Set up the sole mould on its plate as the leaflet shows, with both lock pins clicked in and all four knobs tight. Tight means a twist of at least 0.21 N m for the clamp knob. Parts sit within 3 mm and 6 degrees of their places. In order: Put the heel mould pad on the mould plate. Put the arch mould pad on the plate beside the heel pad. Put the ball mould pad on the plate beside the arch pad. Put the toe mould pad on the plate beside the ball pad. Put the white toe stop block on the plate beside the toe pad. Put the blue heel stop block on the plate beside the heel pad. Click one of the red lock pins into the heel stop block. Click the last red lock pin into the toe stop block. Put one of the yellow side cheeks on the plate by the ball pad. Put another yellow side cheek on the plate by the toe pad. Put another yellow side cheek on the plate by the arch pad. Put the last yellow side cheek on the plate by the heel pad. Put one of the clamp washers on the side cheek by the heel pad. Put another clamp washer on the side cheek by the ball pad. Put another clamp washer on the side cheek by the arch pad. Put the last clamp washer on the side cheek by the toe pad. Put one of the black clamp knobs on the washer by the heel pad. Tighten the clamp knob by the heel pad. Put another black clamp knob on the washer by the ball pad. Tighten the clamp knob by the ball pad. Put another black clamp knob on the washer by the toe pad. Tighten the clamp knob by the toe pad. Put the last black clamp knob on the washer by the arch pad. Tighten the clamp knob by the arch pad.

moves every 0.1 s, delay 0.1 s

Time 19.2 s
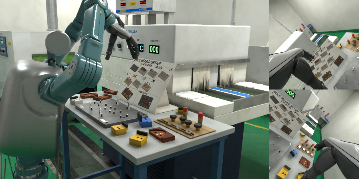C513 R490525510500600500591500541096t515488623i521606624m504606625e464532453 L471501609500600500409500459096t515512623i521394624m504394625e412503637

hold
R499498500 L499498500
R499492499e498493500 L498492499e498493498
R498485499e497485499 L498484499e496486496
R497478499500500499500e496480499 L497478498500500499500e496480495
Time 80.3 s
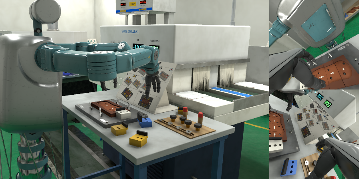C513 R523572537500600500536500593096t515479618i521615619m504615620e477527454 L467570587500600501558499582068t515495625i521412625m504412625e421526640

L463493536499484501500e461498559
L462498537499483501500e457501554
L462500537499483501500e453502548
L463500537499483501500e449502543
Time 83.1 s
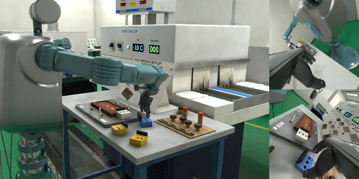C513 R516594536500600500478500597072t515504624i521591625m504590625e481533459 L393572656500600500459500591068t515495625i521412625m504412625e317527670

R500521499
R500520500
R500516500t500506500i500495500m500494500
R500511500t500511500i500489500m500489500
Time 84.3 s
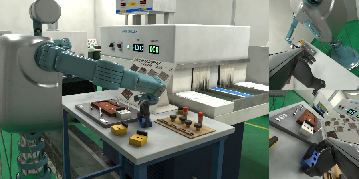C513 R516605535500600500478500597051t515513624i521580625m504580625e482536460 L393572656500600500459500591068t515495625i521412625m504412625e317527670

R500484500i500490499
R499470501
R497458503500499500500
R489459513500492500500e504489504
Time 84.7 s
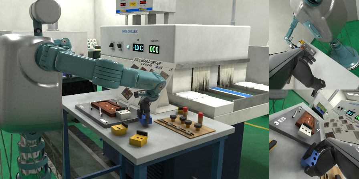C513 R516596536500600500477500597051t515513624i521579625m504580625e481533458 L393572656500600500459500591068t515495625i521412625m504412625e317527670

R477470527500483501500e512494515
R468483538500475501500e519499526
R464493542500470500500e522503534
R464497542500468500500e523504541
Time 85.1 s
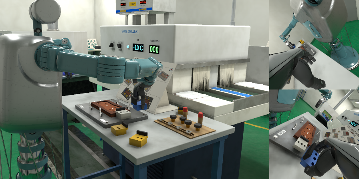C513 R505585547500600500452500588051t515513624i521579625m504580625e488532468 L393572656500600500459500591068t515495625i521412625m504412625e317527670

R463499542500467500500e522504546
R463499542500466500500
R463499543500467501500
R463500543500467501500
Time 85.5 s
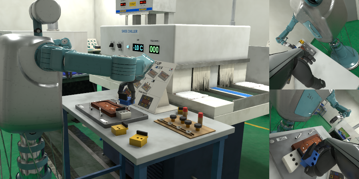C513 R489585565501600500416501554051t515513624i521579625m504580625e496534490 L393572656500600500459500591068t515495625i521412625m504412625e317527670

R463500542500467500500e507504564
R463499542501467500500e502500567
R463499543501467500500e495499570
R463500543500467500500e487501573
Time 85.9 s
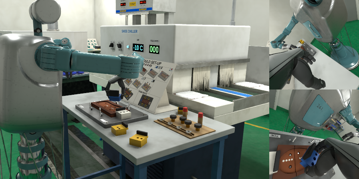C513 R473585583500600500400500508051t515513624i521579625m504580625e496535518 L393572656500600500459500591068t515495625i521412625m504412625e317527670

R463499542500467500500e480499571
R463501542500468500500e472499570
R463503542500470499500e464499567
R467508536501476499500e464501555
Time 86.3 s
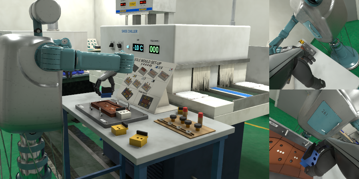C513 R458586600499600500408499461051t515513624i521579625m504580625e484535548 L393572656500600500459500591068t515495625i521412625m504412625e317527670

R475514527501485500500
R486516516501493500500
R494514507
R499510502
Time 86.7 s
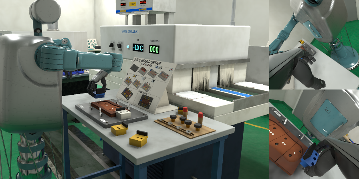C513 R448591610499600500417500444051t515513624i521579625m504580625e474538559 L393572656500600500459500591068t515495625i521412625m504412625e317527670

R500506500
R500503500
hold
hold
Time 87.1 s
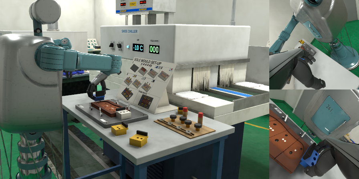C513 R448594610500600500417500444051t515513624i521579625m504580625e474539559 L393572656500600500459500591068t515495625i521412625m504412625e317527670

hold
Rt500514499
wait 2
R499502500499500499500
R499505500
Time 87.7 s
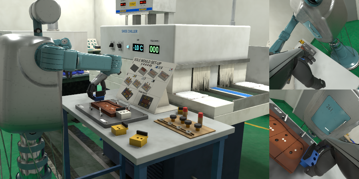C513 R448594611500600501417500444051t515513625i521579625m504580625e474539559 L393572656500600500459500591068t515495625i521412625m504412625e317527670

R499506500499499499500
R500505500
R500505500
R500505500
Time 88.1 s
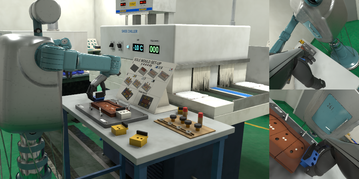C513 R448597611501600499418500443051t515513625i521579625m504580625e473540560 L393572656500600500459500591068t515495625i521412625m504412625e317527670

R500506500
R500506500
R500505500
R500503500
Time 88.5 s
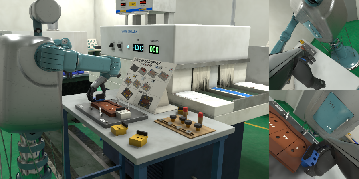C513 R448600610501600499418500443051t515513625i521579625m504580625e472542560 L393572656500600500459500591068t515495625i521412625m504412625e317527670

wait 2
R500502500t500507500i500496500m500497500
Rt499500500i500500501m500500501
Rt500499500i500501500m500501500
Rt500499500i500502500m500502500
Rt500498500i500502499m500502499
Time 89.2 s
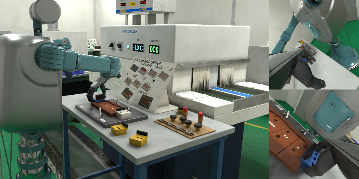C513 R448600610501600499418501443054t515511625i521580626m504581625e472542560 L393572656500600500459500591068t515495625i521412625m504412625e317527670

Rt500497500i500503500m500503500
Rt500493500i500507500m500506500
Rt500495500m500506500
hold
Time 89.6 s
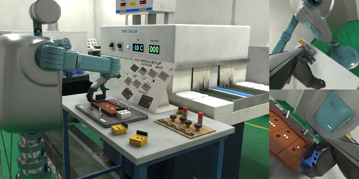C513 R448600610501600499418501443065t515506625i521587626m504586625e472542560 L393572656500600500459500591068t515495625i521412625m504412625e317527670

hold
R500498500
R500494500
R500488500
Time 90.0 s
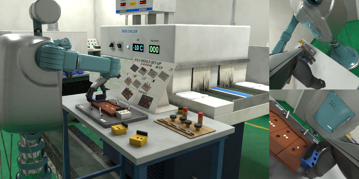C513 R448599610501600499418501443068t515505625i521588626m504588625e472542560 L393572656500600500459500591068t515495625i521412625m504412625e317527670

R500482500
R500478500e503486500
R500476500e503484500
R500478500
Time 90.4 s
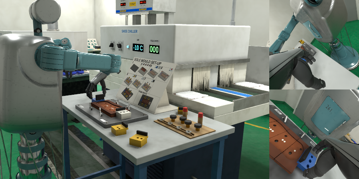C513 R448591611501600499418501443068t515505625i521588626m504588625e474537559 L393571656500600500459500591068t515495625i521412625m504412625e317527670

R500482500
R500488500
R500495500
hold
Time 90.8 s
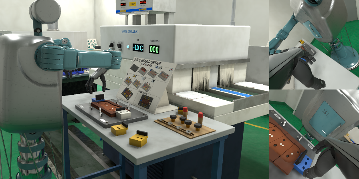C513 R448585610501600499418501443068t515505625i521588626m504588625e474534559 L393572656500600500459500591068t515495625i521412625m504412625e317527670

hold
Ri500501500m500499500
Rt500496500i498505500m500488498
Rt500490500i496512500m501470483
Rt501485499i495515499m502458461
